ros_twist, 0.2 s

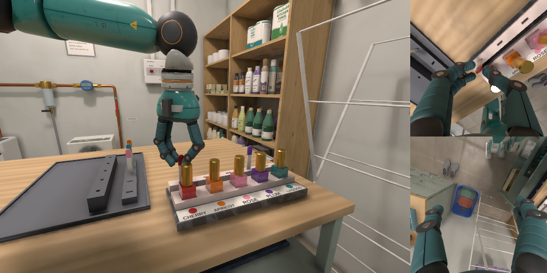R 329 -270 377, 0 0 -100, 0 100 0, 126, tips 0 -75 146, 12 74 147, -12 74 147. L 383 358 99, 5 9 -99, 35 -93 -7, 11, tips 0 15 145, 12 -14 147, -12 -12 146. Base. Head 45 14. Camera 174 66 240, 68 69 -25, 71 -70 0

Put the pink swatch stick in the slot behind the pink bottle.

right_twist: {linear: {x: 0.000, y: 0.000, z: 0.000}, angular: {x: 0.00, y: 0.00, z: 0.00}}
right_gripper: {position: 0.126}
right_thumb: {thumb_x: 0.000, thumb_y: 0.000, thumb_z: 0.000}
right_index: {index_x: 0.000, index_y: 0.000, index_z: 0.000}
right_middle: {middle_x: 0.000, middle_y: 0.000, middle_z: 0.000}
left_twist: {linear: {x: 0.000, y: 0.000, z: 0.000}, angular: {x: 0.00, y: 0.00, z: 0.00}}
left_gripper: {position: 0.014}
left_thumb: {thumb_x: 0.000, thumb_y: 0.000, thumb_z: 0.000}
left_index: {index_x: 0.000, index_y: 0.000, index_z: 0.000}
left_middle: {middle_x: 0.000, middle_y: -0.006, middle_z: 0.001}
cmd_vel: {linear: {x: 0.000, y: 0.000}, angular: {z: 0.00}}
head: {pan: 0.00, tilt: 0.00}
